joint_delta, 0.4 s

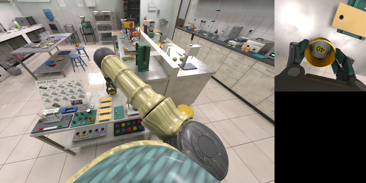R joints 104 0 -15 63 21 -44 10, 917 -344 31, -1 0 -100, 50 87 -1, 79. Torso joints 711. Base. Head -41 44. Camera 113 -54 803, 55 -47 -69, -65 -76 0

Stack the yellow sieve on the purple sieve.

R508499500507499499499490 B500500500
